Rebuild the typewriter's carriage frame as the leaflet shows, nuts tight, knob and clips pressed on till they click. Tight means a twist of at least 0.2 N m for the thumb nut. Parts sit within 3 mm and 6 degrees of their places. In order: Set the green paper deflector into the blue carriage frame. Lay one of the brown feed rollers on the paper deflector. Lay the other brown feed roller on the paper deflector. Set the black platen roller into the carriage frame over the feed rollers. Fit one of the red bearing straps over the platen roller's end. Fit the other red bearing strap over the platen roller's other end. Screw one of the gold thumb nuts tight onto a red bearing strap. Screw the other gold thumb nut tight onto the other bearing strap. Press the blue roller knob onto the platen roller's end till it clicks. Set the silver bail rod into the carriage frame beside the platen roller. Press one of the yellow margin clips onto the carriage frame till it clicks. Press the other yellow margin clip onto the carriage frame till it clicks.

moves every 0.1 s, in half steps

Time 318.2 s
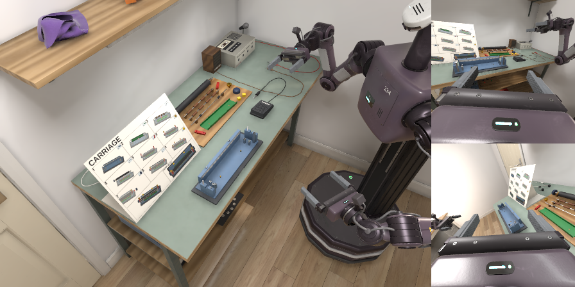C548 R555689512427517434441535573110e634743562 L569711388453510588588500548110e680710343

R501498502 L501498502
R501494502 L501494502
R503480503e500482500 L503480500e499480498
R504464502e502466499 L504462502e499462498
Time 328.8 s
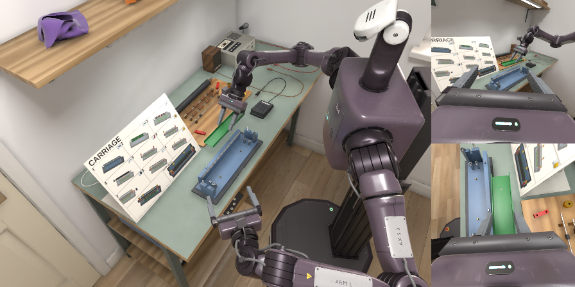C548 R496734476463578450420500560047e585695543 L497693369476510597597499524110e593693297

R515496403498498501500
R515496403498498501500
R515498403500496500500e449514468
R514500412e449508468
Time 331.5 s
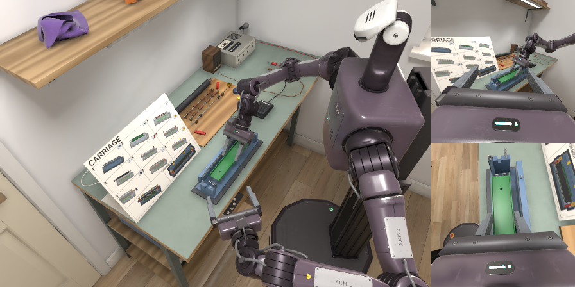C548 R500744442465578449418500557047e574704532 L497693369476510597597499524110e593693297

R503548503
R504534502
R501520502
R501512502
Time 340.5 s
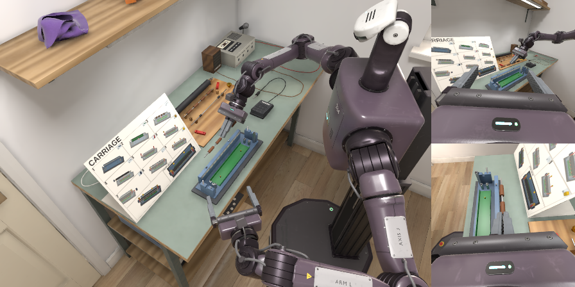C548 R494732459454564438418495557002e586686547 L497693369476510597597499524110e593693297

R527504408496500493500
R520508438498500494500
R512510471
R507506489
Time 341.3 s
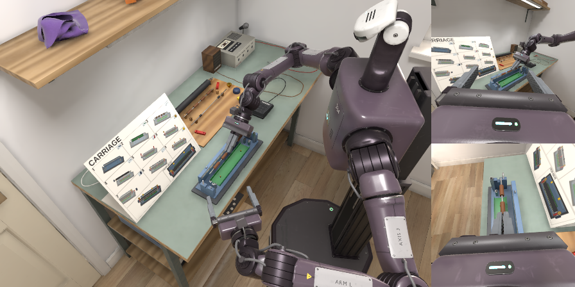C548 R498735443456564437418500557002e580692542 L497693369476509597597499524110e593693297

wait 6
R501498504
hold
hold
hold
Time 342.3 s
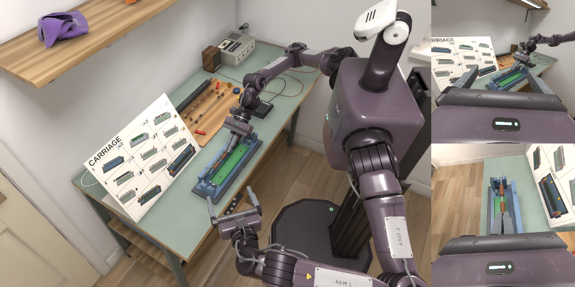C548 R498735444456564437418500557002e580692542 L497693369476510597597499524110e593693297

R501512502
R501528502
R501542502497500500500
R501550502
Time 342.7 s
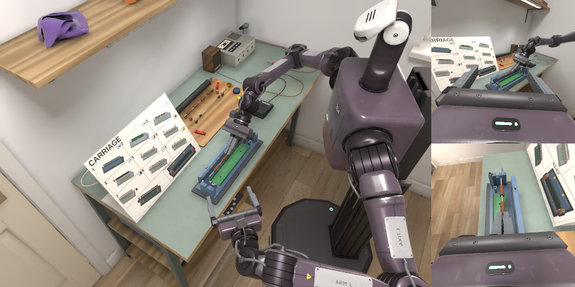C548 R498741444457564437418500557002e581694542 L497693369476510597597499524110e593693297

R501544502
R501528502
R501516502
R501510502
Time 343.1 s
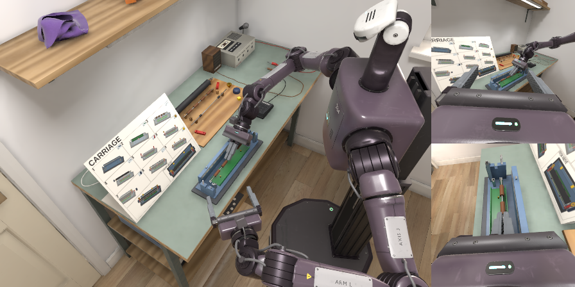C548 R498748444457563436417501557002e582697541 L497693369476510597597499524110e593693297

hold
hold
hold
R501500502
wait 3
R501498502
hold
hold
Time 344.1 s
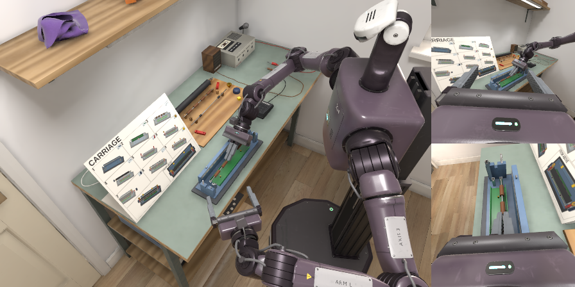C548 R498748444457564436418501557002e581697541 L497693369476510597597499524110e593693297

hold
R501498502500500500510
hold
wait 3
R503500500
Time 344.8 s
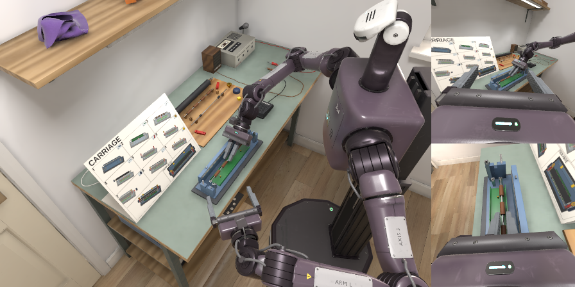C548 R498748444457564436418501557012e581697541 L497693369476510597597499524110e593693297

R503498500
R504486502
R501468504
R498438510501500502500
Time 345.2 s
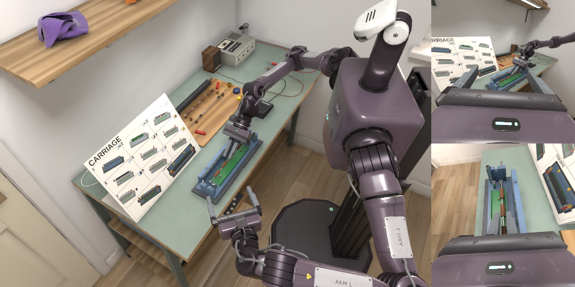C548 R497744444457564436418500557012e581696541 L497693369476510597597499524110e593693297

R494422524503500503500
R486444557505500506500
R473474589506500510500
R468490604508500512500
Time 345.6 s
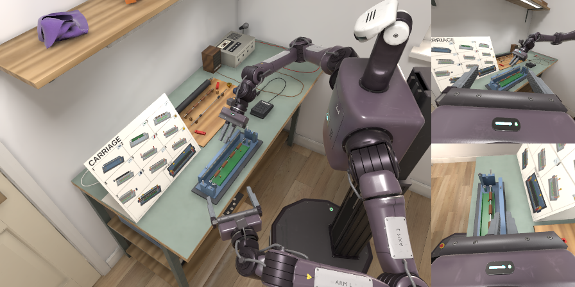C548 R493733458453564439418493557012e585688546 L497693369476509597597499524110e593693297

R468498604508500512506
R469504603509500513500
R469508603510500512500
R468510601509500511500
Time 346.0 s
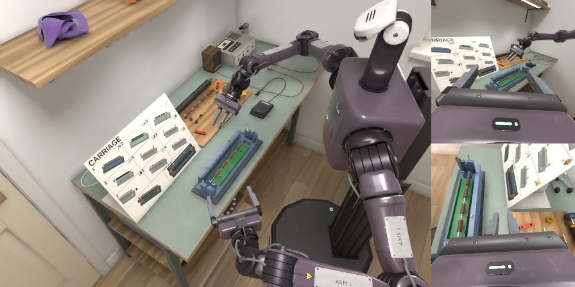C548 R485734481447563444419482556018e591683549 L497693369476510597597499524110e593693297

R468510601508500512500
R469512603509500513500
R468512601509500513500
R468512601508500512500
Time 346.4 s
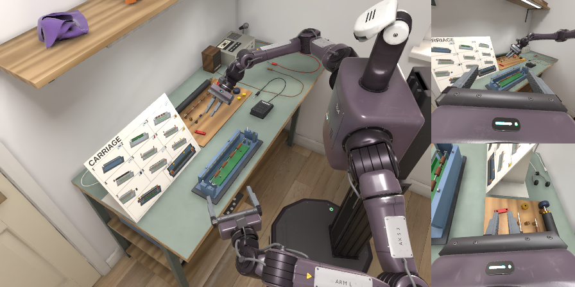C548 R478737504441561447421470554018e593681550 L497693369476510597597499524110e593693297

R469512600508500512500
R469512600509502511500
R468510601510502512500
R469510600509500513500
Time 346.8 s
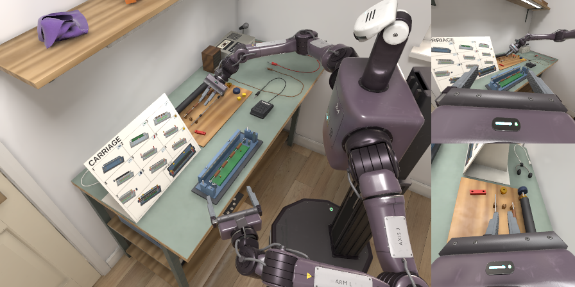C548 R470740527436559451424460552018e590682549 L497693369476510597597499524110e593693297

R473510594508500512500
R479508571506502508500
R487504543504502505500
R494500524503500503500
